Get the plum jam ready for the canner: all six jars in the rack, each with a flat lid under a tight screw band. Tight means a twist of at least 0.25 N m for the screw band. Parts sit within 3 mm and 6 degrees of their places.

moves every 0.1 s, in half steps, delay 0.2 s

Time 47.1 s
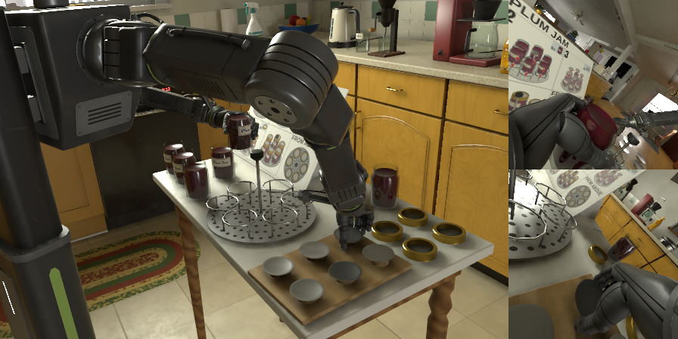C523 R541625453500600500544500590053t513505605i518573606m503570605r490569602l477570592e509526388 L484587533516516403401500484058t512501605i517431605m503430605r489428603l476427591e384556570

hold
R498482499t500502500r500499500
R496466500i500498500
R494452504
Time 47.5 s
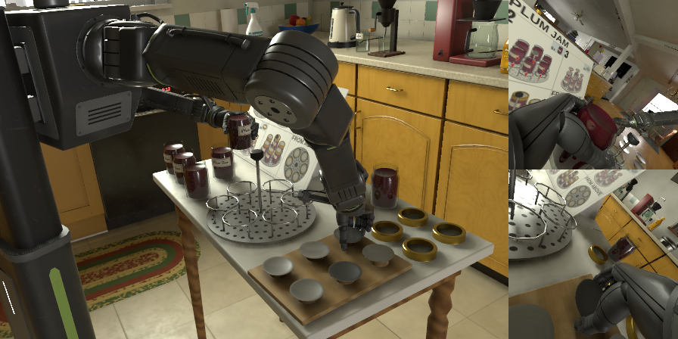C523 R541625453500600500544500590053t513506605i518572605m503571605r490567602l477568592e509526388 L484587533516516403401500484058t512501605i517431605m503430605r489428603l476427591e384556570

R486444511t500502500m500499500l500499500
R475430533r500499500
R461414555i500498500
R443402580 Lt500461498i500525495
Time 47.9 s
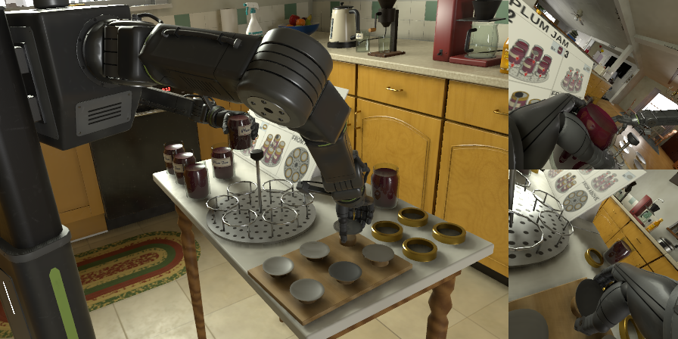C523 R541619454500600500544500590052t512506605i518572605m503570605r490566602l477568592e506524384 L484587533516516403401500484058t512501605i517431605m503430605r489428603l476427591e384556570

R428396599
R420400613
R414404621
R412410625
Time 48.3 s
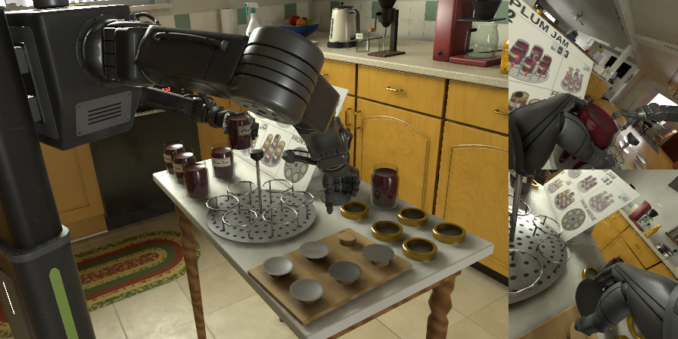C523 R534606464500600500544500590052t512506605i518572605m503570605r490566602l477567592e504523382 L484587533516516403401500484058t512501605i517431605m503430605r489428603l476427591e384556570

R409414626
R408416630e576492610
R408418630500498500500
R407420632
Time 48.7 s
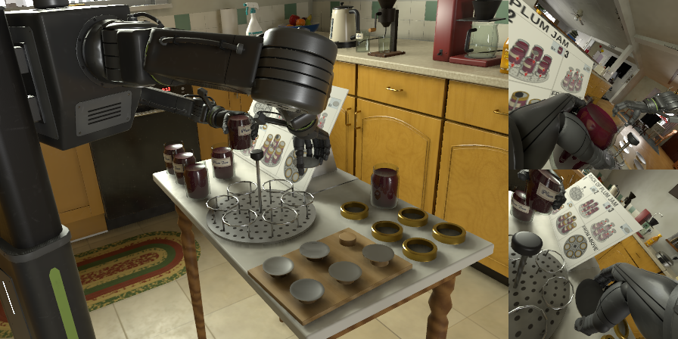C523 R521592483500600500544500590052t512506605i518572605m503570605r490566602l477567592e511524390 L484587533516516403401500484058t512501605i517431605m503430605r489428603l476427591e384556570

R405422631
R403424630
R403424632e530460684
R403426632e512454687
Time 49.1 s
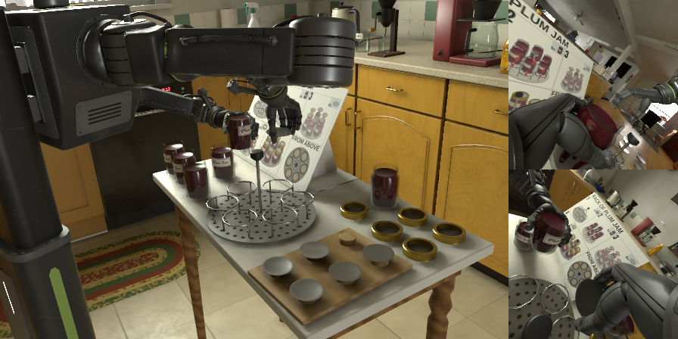C523 R507580503500600499544500590052t512506605i518572605m503570605r490566602l477567592e522521412 L484587533516516403401500484058t512501605i517431605m503430605r489428603l476427591e384556570

R406428629t501503500e493434680
R415436613e480430655
R428446593e469424626
R452464560e473442580
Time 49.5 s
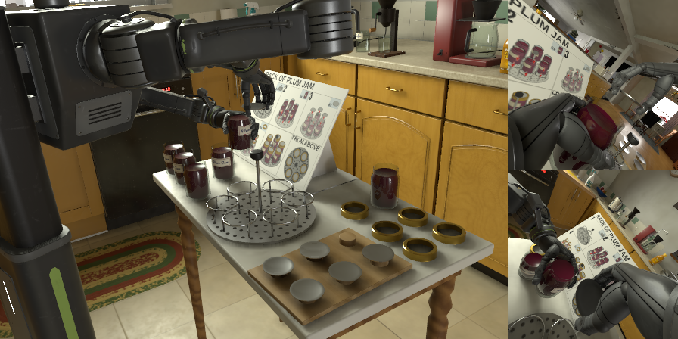C523 R492568524500600499544501590052t512507605i518572605m503570605r490566602l477567592e525515440 L484587533516516403401500484058t512501605i517431605m503430605r489428603l476427591e384556570

R474480530
R489490510502500501500
hold
hold
